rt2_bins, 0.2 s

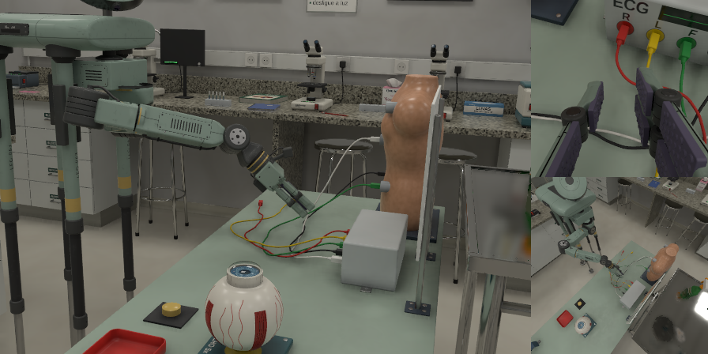R 806 -130 860, 71 20 -67, 30 -95 3, 29. Base. Camera 1152 -1490 1294, -31 92 -25, 95 32 3

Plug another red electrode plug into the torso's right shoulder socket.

0 107 137 134 124 129 157 193 128 128 128
